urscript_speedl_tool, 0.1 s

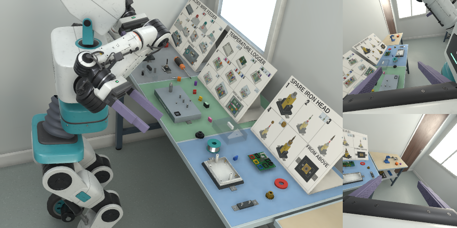R 11 769 1032, 80 44 -41, -29 -32 -90, 128. L -16 862 1670, 54 46 -70, -80 5 -59, 128. Base. Camera 1172, 5 58 81, 100 -9 0

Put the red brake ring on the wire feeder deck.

speedl(in_tool([0.000, 0.000, 0.000, 0.00, 0.00, 0.00]), a=5) # right
rq_move(0) # right
speedl(in_tool([0.000, 0.000, 0.000, 0.00, 0.00, 0.00]), a=5) # left
rq_move(0) # left
set_base([-0.009, 0.000, 0.41])
